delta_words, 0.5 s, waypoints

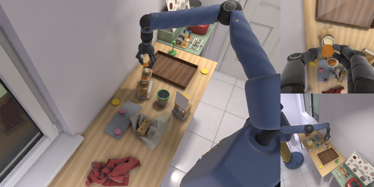R 36 1062 1088, 0 100 -1, 90 0 -43, 33, tips 0 -28 176, 15 26 178, -15 28 178. Base. Camera 1294, 0 79 61, 100 0 0

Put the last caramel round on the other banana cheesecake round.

R right 1 down 4 away 2 tipaway 0 close 15t500506499i500496499m500494499 B500500500
